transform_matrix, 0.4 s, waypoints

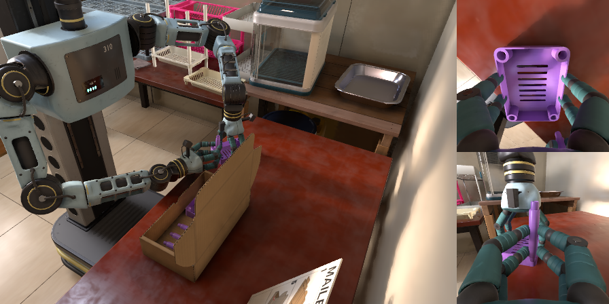R 415 150 682, 34 94 -1, 94 -34 0, 6, tips 19 -10 130, 19 13 130, -19 11 130, -19 -11 130. L 423 243 633, 0 -1 -100, 83 -55 0, 83, tips 19 49 131, 19 -50 132, -19 -50 131, -19 49 132. Base. Camera 868 -600 1352, -38 70 -61, 87 49 2
right matrix: 0.005 0.939 0.343 0.415 0.006 -0.343 0.939 0.150 1.000 -0.003 -0.007 0.682; gripper: 0.006; thumb: 0.019 -0.010 0.130; index: 0.019 0.013 0.130; middle: -0.019 0.011 0.130; ring: -0.019 -0.011 0.130
left matrix: 0.554 0.833 -0.005 0.423 0.832 -0.554 -0.010 0.243 -0.011 0.002 -1.000 0.633; gripper: 0.083; thumb: 0.019 0.049 0.131; index: 0.019 -0.050 0.132; middle: -0.019 -0.050 0.131; ring: -0.019 0.049 0.132
base: 0.000 0.000 0.000

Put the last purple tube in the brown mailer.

right matrix: 0.196 0.862 0.467 0.399 0.122 -0.494 0.861 0.116 0.973 -0.112 -0.203 0.718; gripper: 0.000; thumb: 0.019 0.021 0.111; index: 0.019 -0.030 0.096; middle: -0.019 -0.030 0.097; ring: -0.019 0.030 0.098
left matrix: 0.557 0.831 -0.007 0.423 0.831 -0.557 -0.011 0.243 -0.013 0.000 -1.000 0.627; gripper: 0.068; thumb: 0.019 0.013 0.126; index: 0.019 0.005 0.119; middle: -0.019 0.006 0.117; ring: -0.019 -0.006 0.119
